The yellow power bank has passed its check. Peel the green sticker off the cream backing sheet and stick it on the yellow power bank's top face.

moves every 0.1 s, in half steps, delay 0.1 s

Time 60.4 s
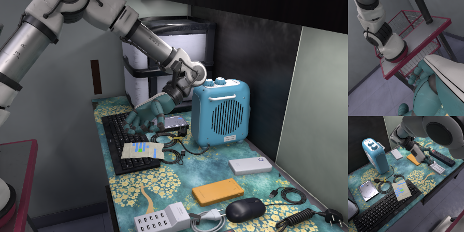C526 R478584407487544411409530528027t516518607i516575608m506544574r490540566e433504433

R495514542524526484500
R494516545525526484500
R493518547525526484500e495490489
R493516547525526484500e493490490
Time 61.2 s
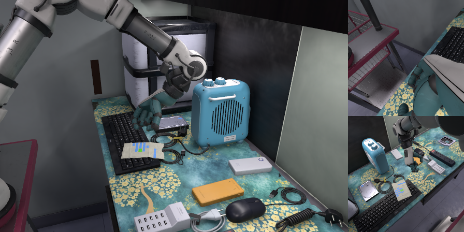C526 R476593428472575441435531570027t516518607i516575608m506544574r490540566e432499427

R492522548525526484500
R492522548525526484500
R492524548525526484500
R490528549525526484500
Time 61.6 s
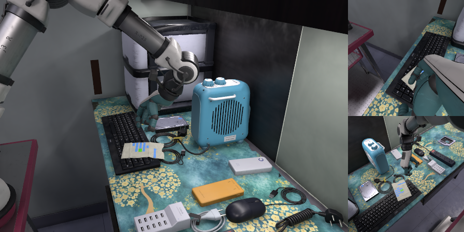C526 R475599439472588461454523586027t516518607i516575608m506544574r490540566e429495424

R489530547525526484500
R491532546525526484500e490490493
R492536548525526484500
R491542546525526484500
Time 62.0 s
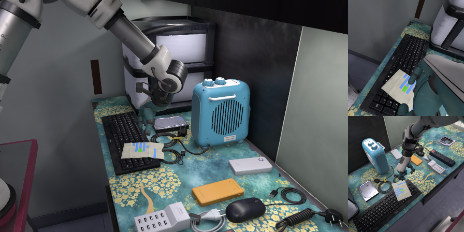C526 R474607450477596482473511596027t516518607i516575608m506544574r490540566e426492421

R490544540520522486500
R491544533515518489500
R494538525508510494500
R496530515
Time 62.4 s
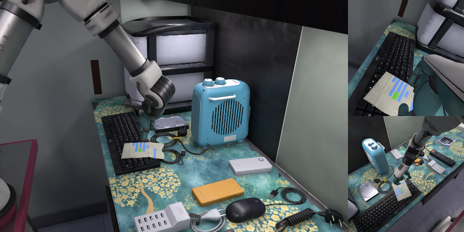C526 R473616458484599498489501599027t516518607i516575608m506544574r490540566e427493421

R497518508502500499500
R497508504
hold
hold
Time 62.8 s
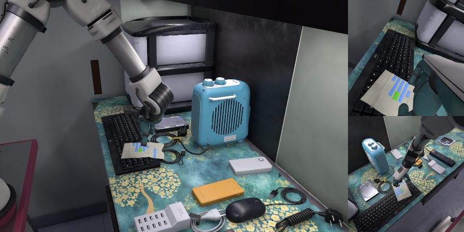C526 R473620460484599499489500599027t516518607i516575608m506544574r490540566e429495423

hold
hold
R497496499
R497494499
hold
R498496501
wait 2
R492514502502498499500
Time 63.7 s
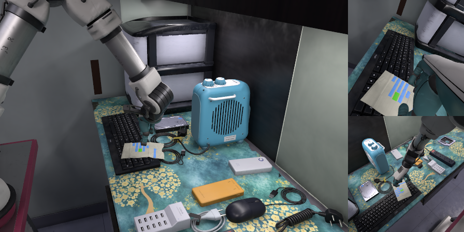C526 R472620460484599499489499599027t516518607i516575608m506544574r490540566e429495423

R488532503502496499500e516520519
R486542504502496499500e520526524
R489540505502496499500
R492534502
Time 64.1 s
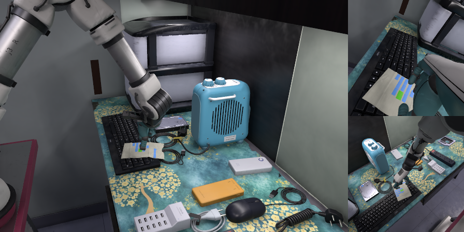C526 R471625460484599499487498599027t516518607i516575608m506544574r490540566e431498425

R494524501
R496514502
R496508502
hold
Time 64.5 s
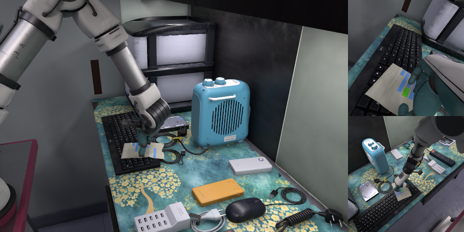C526 R470631461485599500486498599027t516518607i516575608m506544574r490540566e435501428

hold
hold
R500502500
R500508500
R499508498
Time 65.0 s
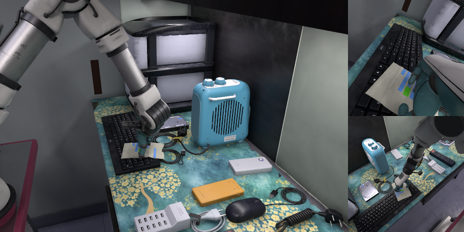C526 R470632461485599500486498599027t516518607i516575608m506544574r490540566e435502428

R497504499499498498500
hold
Rt501500500
hold
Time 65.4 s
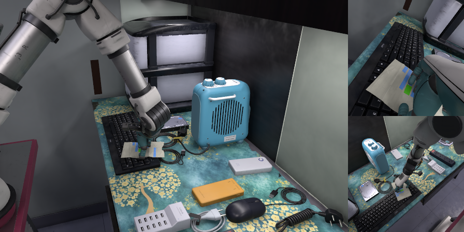C526 R470634461485599499485498599026t516518607i516575608m506544574r490540566e436503428

hold
hold
Ri500499500
R497502499t500505500i500495500
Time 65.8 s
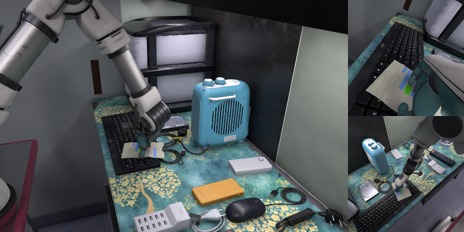C526 R470634461485599499485498599026t517519606i516575608m506544574r490540566e436503428

hold
R499502498i500495500
Ri500501500
R500502496
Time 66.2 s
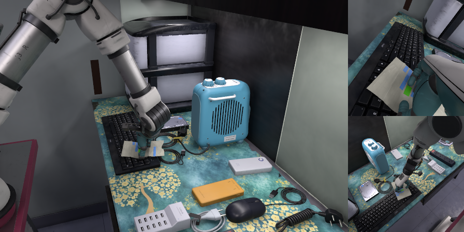C526 R470634461485599499485498599019t517523606i517570607m506544574r490540566e436503428

Ri500500501
R500500496i501497500r500500499
R500500496t500502500i501493499m500500497r500500497
Rt500506498i501491497
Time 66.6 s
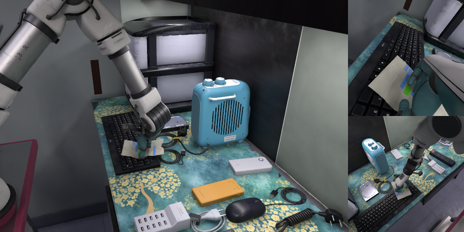C526 R470634460485599499485498599018t517525606i517571607m506544574r490540566e436503428

Ri501492498m500500497r500500497
R497500499t500505499i500496499m500500497r500500497
Rt500502501i500501501m500500497
Rt500499502i499503502m500500497r500500497
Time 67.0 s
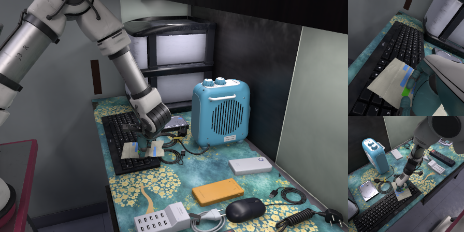C526 R470634460485599499485498599008t517530604i518561605m506544570r490540562e436503428

Ri499504502m500500497r500501497
Rt500497501m500501498r500501498
Rt500496501i499503501m500501500r500501500
Rm500500502r500500502
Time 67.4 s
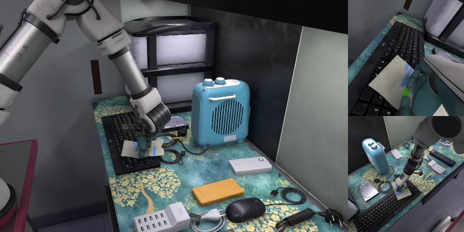C526 R470634460485599499485498599009t517530605i518564606m506544566r490541559e436503428

Ri500502501m500499503r500500503
Rt500498501m500499503
Ri500502501m500500503r500500503
R497496499500502500500
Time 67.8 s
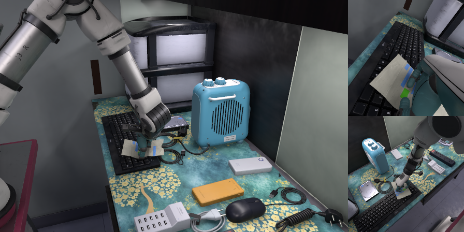C526 R470634460485599499485498599012t517528605i518566607m506543569r490541561e436503428

R497492499t500498501i499503501m500500502r500499502
R496488500503510501500t499497501i499503501m500500503r500499503
R491490500503522501500m500500503
R491492500503522501500t500498500
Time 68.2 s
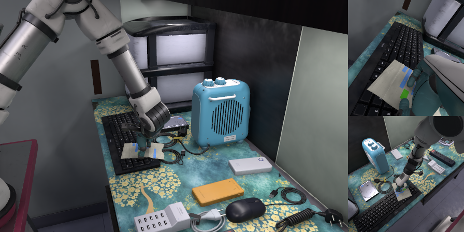C526 R470633460485599500488498599016t517526606i517569608m506543572r490540564e436502427

R494494501500512500500i500501500
hold
hold
R499498498
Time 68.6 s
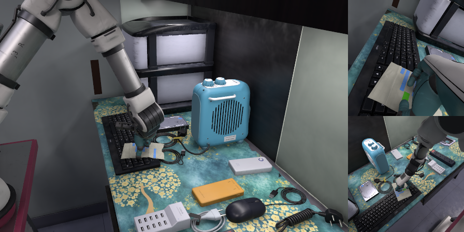C526 R469632460485599502498497600018t517524606i517570608m506544574r490540566e434500426

Rt500502499i500498499
R499498498t500508498i501492497m500500498r500500498
R499500498500498500500t500503499i500497499m501500500r501500500
R498502496t501508498i501492498m500500498r500500498
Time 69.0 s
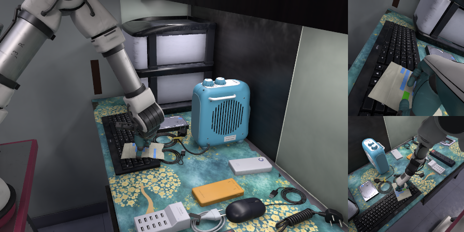C526 R469632460485599502498497600015t517526606i517568607m506544574r490540566e434500426

R499502498t500498501i500499501m500500501r500500501
R497504499t501505499i501493498m500500499r500500499
R498504501t500497502i499503502m500500502r500500502
R497502499r500500501
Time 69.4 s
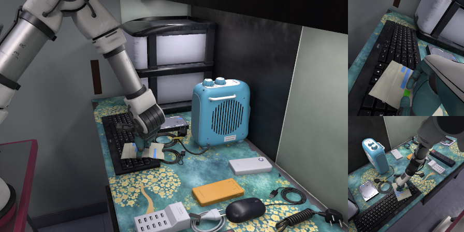C526 R469634459485599502497497600008t517530605i518562606m506543573r490540565e435501426

R497500499
hold
Rt500498501i500501500
R500500500
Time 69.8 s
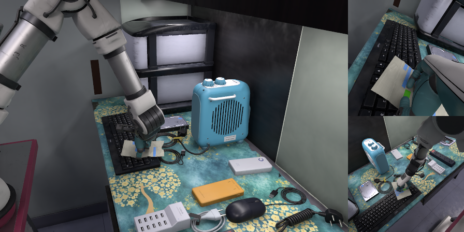C526 R469634459485599502497497600010t518529606i518565607m506543575r490540566e435501426

Ri500502501
Rt499498501
Rt499500501i500499501
Rt499504500i500495500
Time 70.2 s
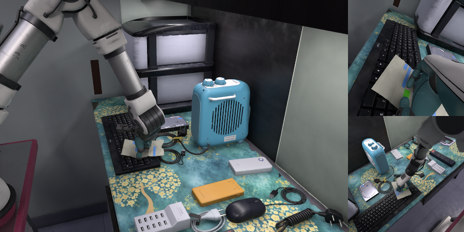C526 R469634459485599502497497600011t518528606i518566608m506543575r490540566e436501426

hold
Rt500504500i500495500
Rt500499500i500499500
Rm500500499r500500499
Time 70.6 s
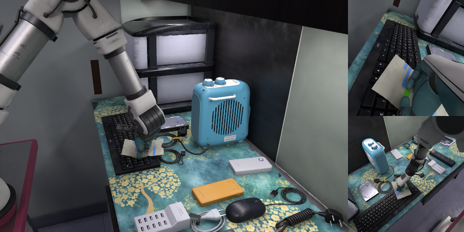C526 R469634459485599502497497600008t517530607i518562608m506543575r490540566e436501426

Rm500500498
hold
hold
hold
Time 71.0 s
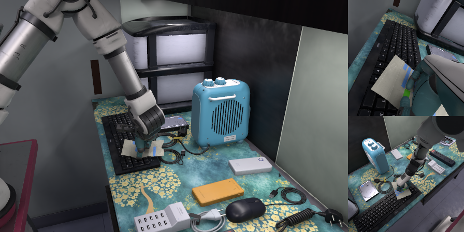C526 R469634459485599502497497600008t517530606i518562608m506544573r490540565e436501426

R497500499
hold
R497498499
hold
R497496499
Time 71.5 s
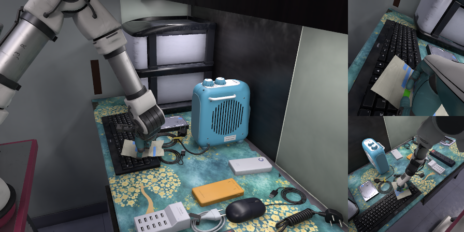C526 R469634459485599502497497600008t517530606i518562608m506543573r490540565e435501426

R497496499
R497492499t500501500r500500499
R498486501
R496480502i500499500e488492499
